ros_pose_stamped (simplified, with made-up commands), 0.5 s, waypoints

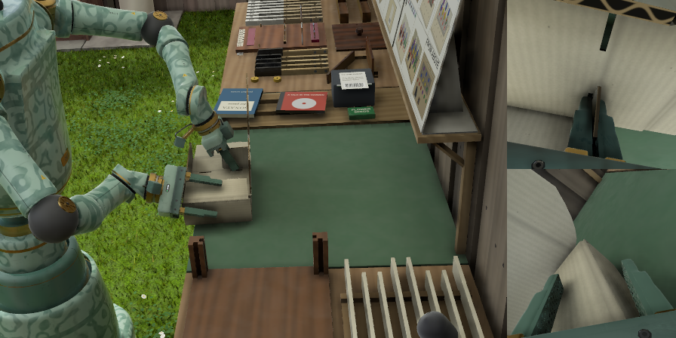R 527 -144 868, 97 0 -22, -15 -75 -64, 64. L 553 90 818, 43 1 -90, -3 100 0, 2. Base. Camera 731 -1510 1759, -7 86 -51, 100 4 -7
right_pose: {position: {x: 0.5274, y: -0.1436, z: 0.8683}, orientation: {x: -0.732, y: 0.277, z: -0.583, w: 0.218}}
right_gripper: {position: 0.0638}
left_pose: {position: {x: 0.5530, y: 0.0897, z: 0.8176}, orientation: {x: -0.014, y: 0.976, z: 0.002, w: 0.218}}
left_gripper: {position: 0.0020}
base: {forward: 0.0000, left: 0.0000, turn_left: 0.000}

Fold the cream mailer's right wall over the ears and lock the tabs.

right_pose: {position: {x: 0.5299, y: -0.1392, z: 0.8562}, orientation: {x: -0.790, y: 0.232, z: -0.549, w: 0.144}}
right_gripper: {position: 0.0528}
left_pose: {position: {x: 0.5527, y: 0.0926, z: 0.8024}, orientation: {x: -0.009, y: 0.976, z: 0.002, w: 0.217}}
left_gripper: {position: 0.0000}
base: {forward: -0.0001, left: 0.0001, turn_left: 0.000}
